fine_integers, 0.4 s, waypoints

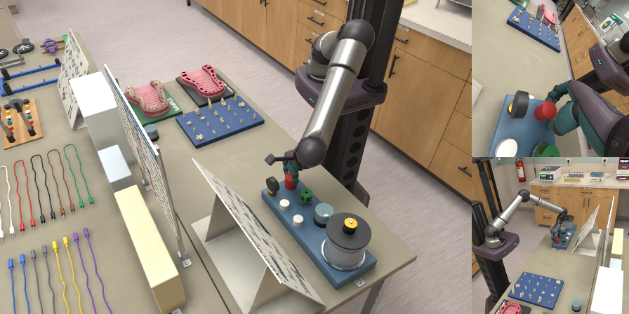R 380 364 81, 0 0 -100, -25 -97 0, 30, tips 7 24 123, 24 69 125, 7 71 125, -9 40 59, -21 40 54. Base. Camera 792 1080 923, -23 -70 -67, -94 35 -5
38004,36384,8058,31161,-3906,58,3046,689,2450,12336,2435,6900,12489,749,7092,12523,-949,4025,5895,-2104,3988,5387,0,0,0

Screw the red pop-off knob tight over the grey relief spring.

37962,36392,8177,31150,-4153,11,3304,731,2226,12350,2449,7129,12494,751,7304,12515,-965,4017,5818,-2139,3990,5305,-6,5,-1
